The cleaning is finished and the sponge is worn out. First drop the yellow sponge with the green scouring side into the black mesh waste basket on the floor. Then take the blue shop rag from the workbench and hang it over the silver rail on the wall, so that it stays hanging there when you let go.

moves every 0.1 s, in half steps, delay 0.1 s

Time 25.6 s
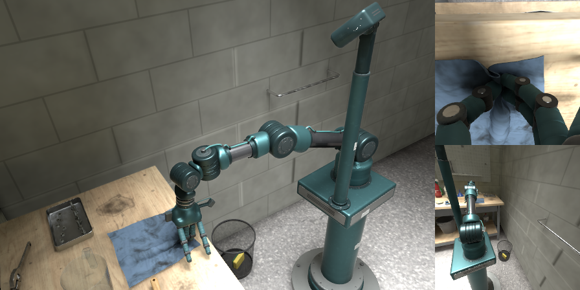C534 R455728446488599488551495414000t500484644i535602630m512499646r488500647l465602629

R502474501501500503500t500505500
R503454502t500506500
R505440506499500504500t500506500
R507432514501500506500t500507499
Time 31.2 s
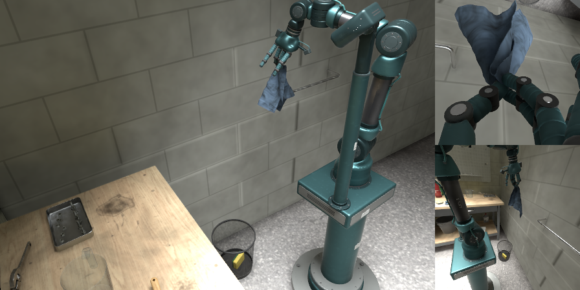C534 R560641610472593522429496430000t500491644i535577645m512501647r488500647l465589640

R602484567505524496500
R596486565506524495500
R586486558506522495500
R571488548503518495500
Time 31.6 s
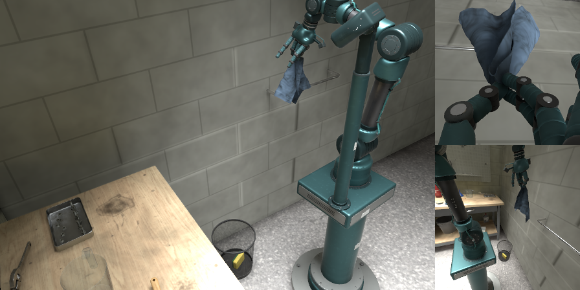C534 R580638623479593530418500443000t500491644i535577645m512501647r488500647l465589640

R556492538502512497500
R537496527502508497500
R520496516
R509498508501502498500
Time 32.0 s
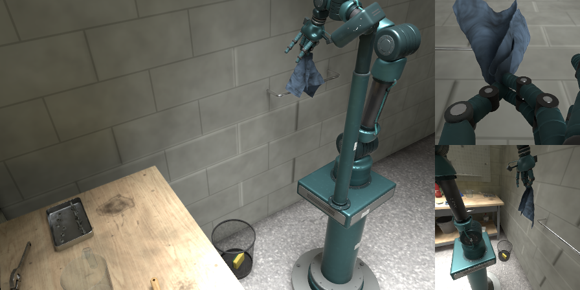C534 R591636630483593533414502449000t500491644i535577645m512501647r488500647l465589640

hold
R500500500
R500500500500502500500
hold
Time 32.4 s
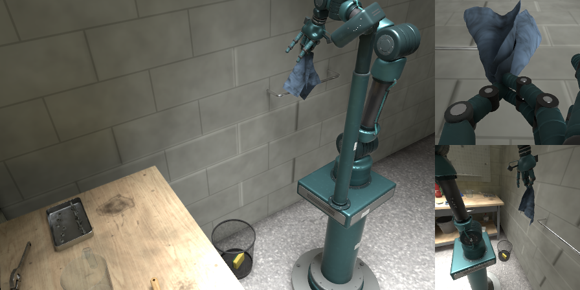C534 R591636630483593533414503450000t500491644i535577645m512501647r488500647l465589640

hold
hold
hold
hold
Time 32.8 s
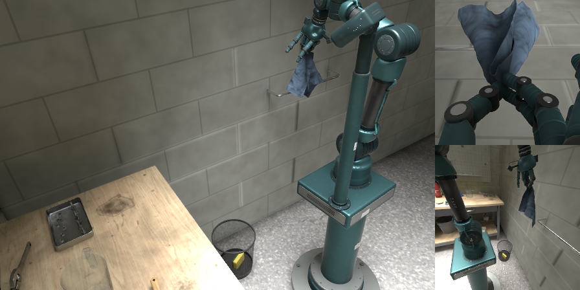C534 R591636630484593533413503450000t500491644i535577645m512501647r488500647l465589640

hold
hold
hold
hold
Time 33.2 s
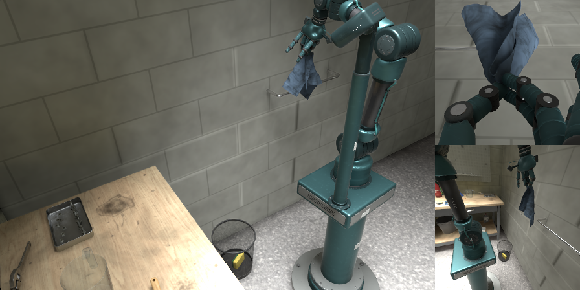C534 R591636630484593533413503450000t500491644i535577645m512501647r488500647l465589640

hold
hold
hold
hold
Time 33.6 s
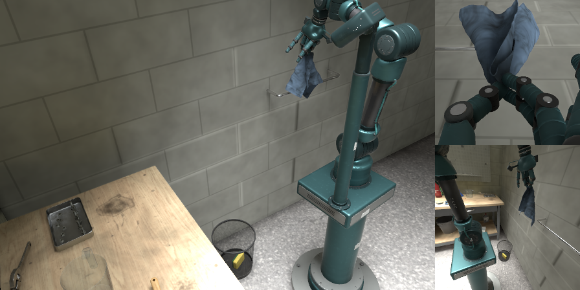C534 R591636630484593533413503450000t500491644i535577645m512501647r488500647l465589640

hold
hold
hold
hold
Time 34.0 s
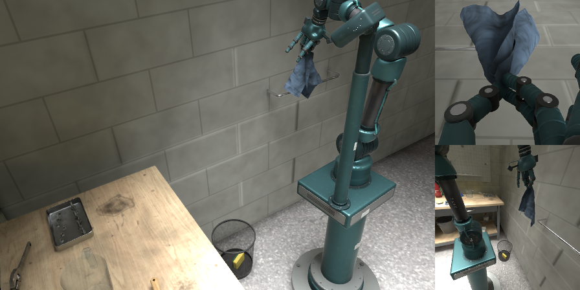C534 R591636630484593533413503450000t500491644i535577645m512501647r488500647l465589640

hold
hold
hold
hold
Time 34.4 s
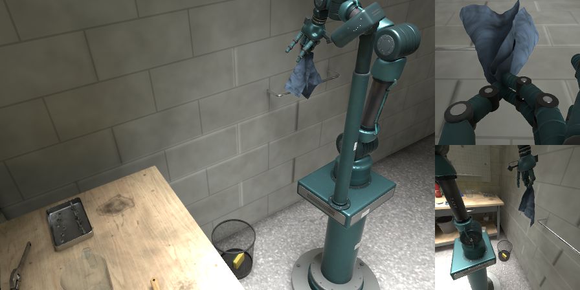C534 R591636630484593533413503450000t500491644i535577645m512501647r488500647l465589640

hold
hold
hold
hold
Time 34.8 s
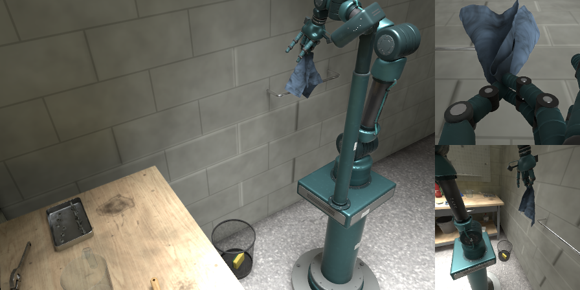C534 R591636630484593533413503450000t500491644i535577645m512501647r488500647l465589640

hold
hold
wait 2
R502498508
R504496522503498499500
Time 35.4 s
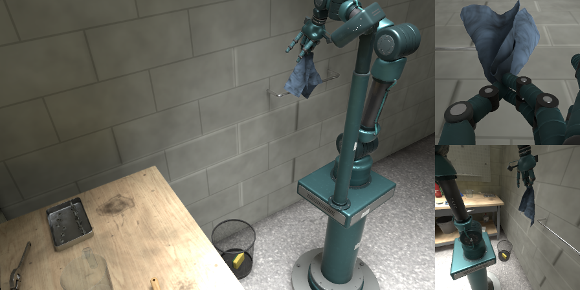C534 R591636630484593533413503450000t500491644i535577645m512501647r488500647l465589640

R508492544507496497500
R513488562508496496500
R518484584511496495500
R520484598512494493500
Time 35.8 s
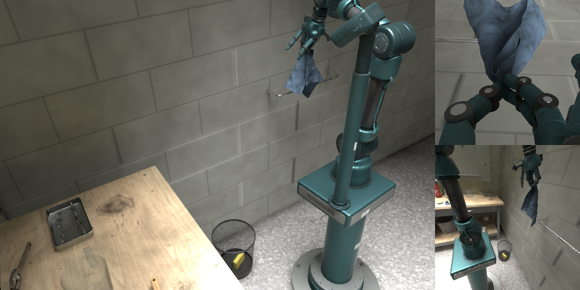C534 R593634639484592536414506449000t500491644i535577645m512501647r488500647l465589640

R522482607513492492500
R523480608513492492500
R522480609514494493500
R523480608513494495500
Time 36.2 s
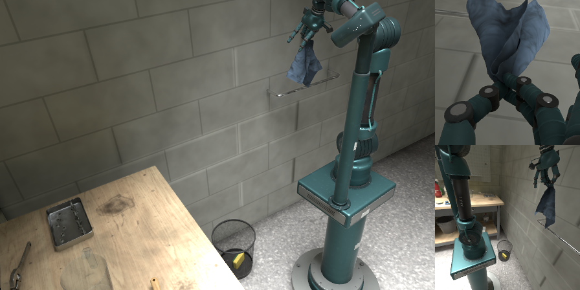C534 R598630660487590543418514445000t500491644i535577645m512501647r488501647l465589640

R522480609512494493500
R523482608513494492500
R522494607513494492500
R520510598512494493500
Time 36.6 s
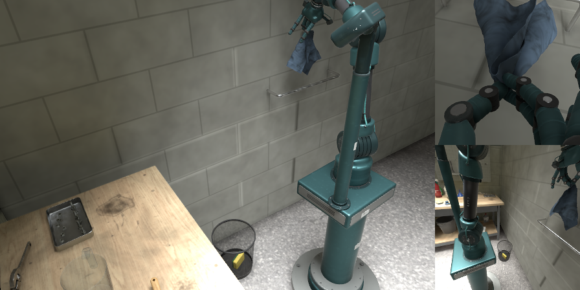C534 R602626683489586549421523443000t500491644i535577645m512501647r488501647l465589640

R516542576508496496500
R509570547505498496500
R505590521
R502596504
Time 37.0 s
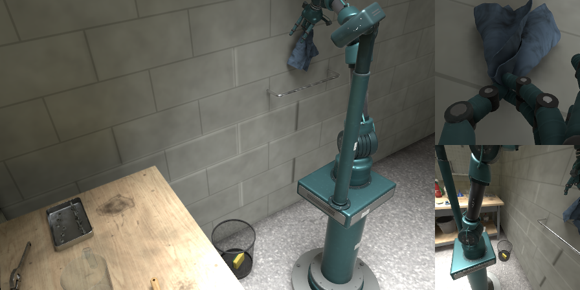C534 R606634699491584553424529441000t500491644i535577645m512501647r488501647l465589640

R502596497
R499596497
R499596497
R499598497
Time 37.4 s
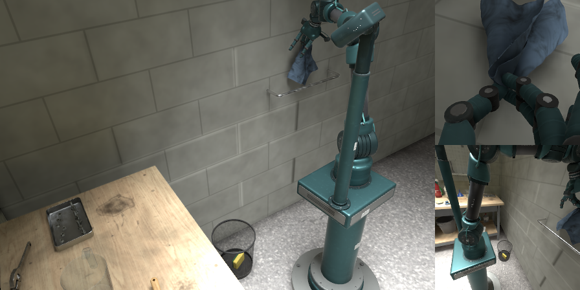C534 R606654700491584554424529442000t500491644i535577645m512501647r488501647l465589640

R503594495
R507590490
R517566471498500499500
R528538449497500498500
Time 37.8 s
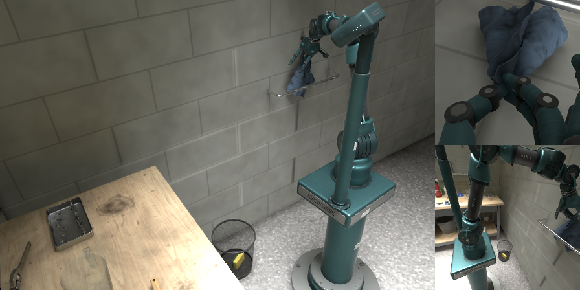C534 R607674699491584554424529442000t500491644i535577645m512501647r488501647l465589640

R538522434495502497500
R540520430496502495500
R542526427496502495500
R541534429493500496500
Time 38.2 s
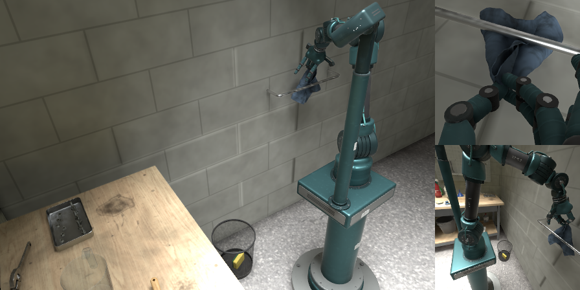C534 R614681686493585552424530442000t500491644i535577645m512501647r488501647l465589640

R538546434493500496500
R535556441493502496500
R529570450495502497500
R524578461495500497500
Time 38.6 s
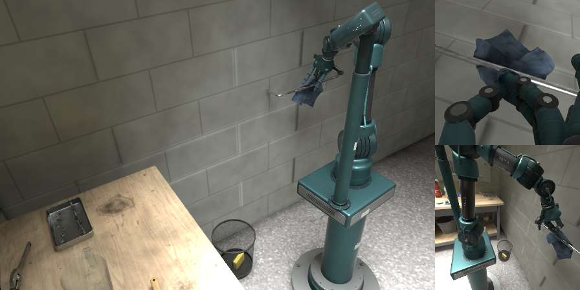C534 R622690672496587549425530441000t500491644i535577645m512501647r488501647l465589640

R515584474494500498500
R506586487494500498500
R499584502494500498500
R491576513496500499500
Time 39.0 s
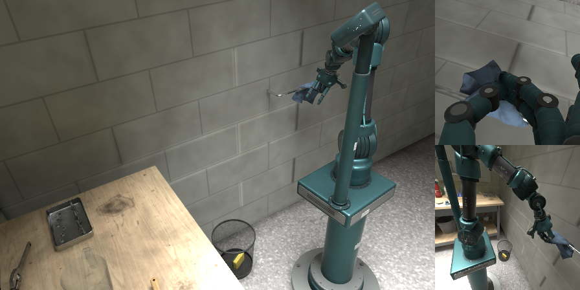C534 R625707667497589546425529440000t500491644i535577645m512501647r488501647l465589640

R487570523496500502500
R486562524496500502500
R489546519
R493528514
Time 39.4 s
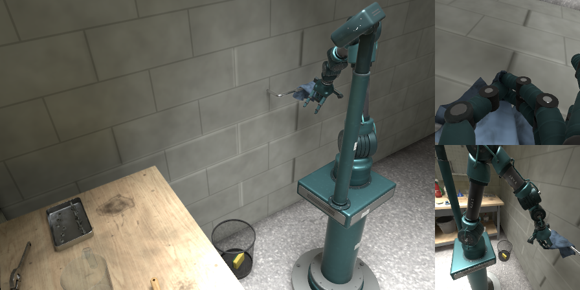C534 R623722670497590543425526439000t500491644i535577645m512501647r488501647l465589640

R496512507
R499504502
hold
hold
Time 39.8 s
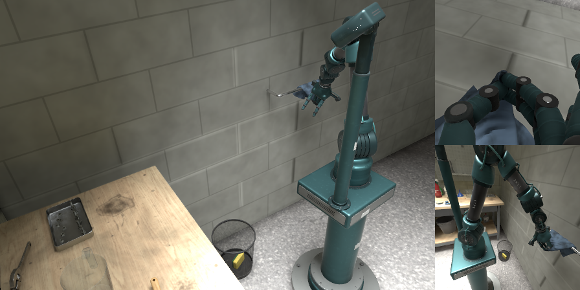C534 R622726672497590543425526439000t500491644i535577645m512501647r488501647l465589640

hold
hold
hold
hold
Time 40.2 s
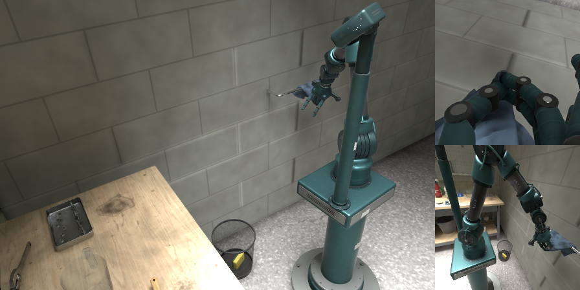C534 R622726672497590543425526439000t500491644i535577645m512501647r488501647l465589640

hold
hold
hold
hold
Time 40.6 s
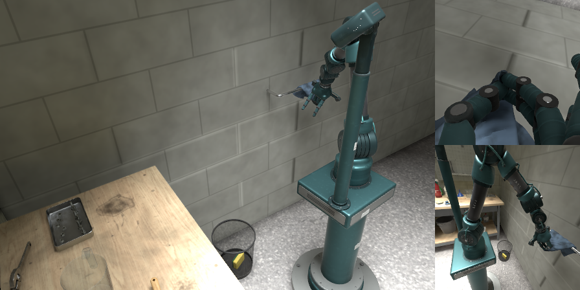C534 R622726672497590543425526439000t500491644i535577645m512501647r488501647l465589640

hold
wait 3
Rt500520489i500501500m500484491r500484491
Rt500511494i500509496m500494495r500494495l500504497
Rt500496499i500517491m500510499r500510499
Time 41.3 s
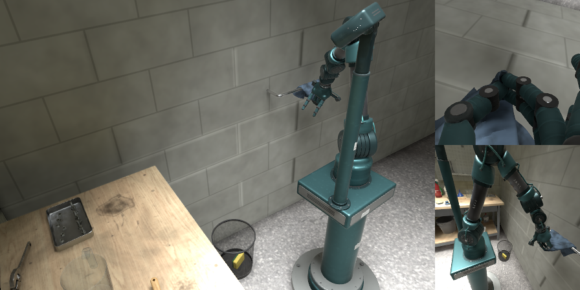C534 R622726672497590543425526439000t500491644i535578645m512501647r488501647l465589640

Rt500487500i500517489m500519500r500519500l500511491
Rt500484501i500513491m500519500r500520501l500511491
Rm500515500r500515501
Rt500493500m500506500r500506500l500507494
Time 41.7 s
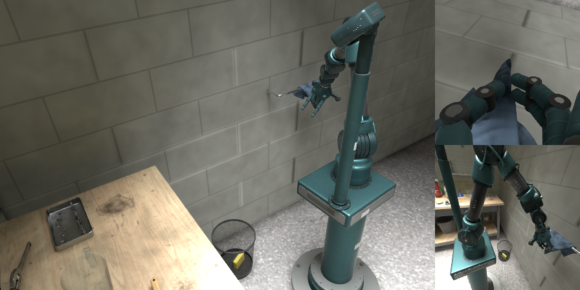C534 R622726672497590543425526439012t500485644i535594637m512515646r488515646l465594637

Rt500497500i500505496r500501500l500506495
R501498498t500497500m500501500r500501500l500506495
R506496492498500499500t500494500m500505500r500504500l500506494
R512490479t500491500i500504497m500508500r500508500l500503497
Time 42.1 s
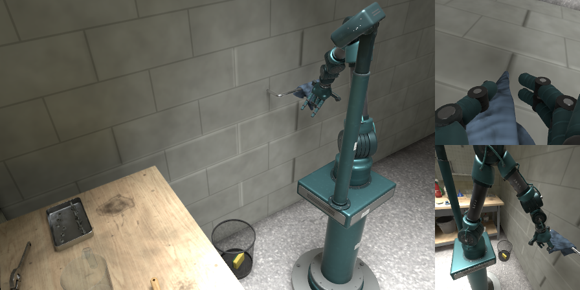C534 R622726672497590543425526439025t500478644i535597634m512521646r488521646l465600632

R520480463498500499500t500489500i500504496m500511500r500511500
R530466448497500498500t500487500i500504496m500512500r500512500
R536446440496500495500t500487500m500512500r500512500
R537428438496502495500t500486500m500512500r500512500
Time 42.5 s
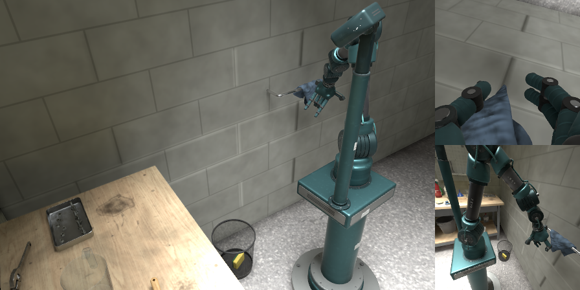C534 R626722665498591541425526439044t500469644i535600631m512531646r488531647l465600632

R534416443495502497500t500486500m500512500r500512500
R530414448t500486500m500512500r500512500
R525424459497500498500t500486500m500512500r500512500
R521438466495500497500
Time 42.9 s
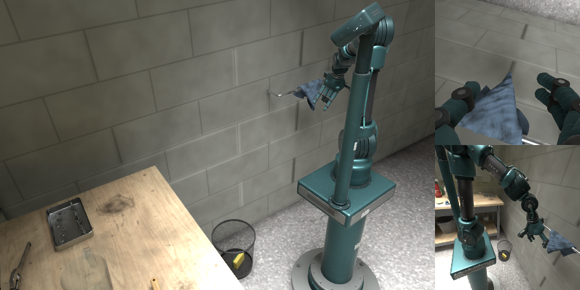C534 R633705653500592539426526439071t500455645i535602629m512545646r488544647l465600632

R513458477
R508476488
R503490495
hold
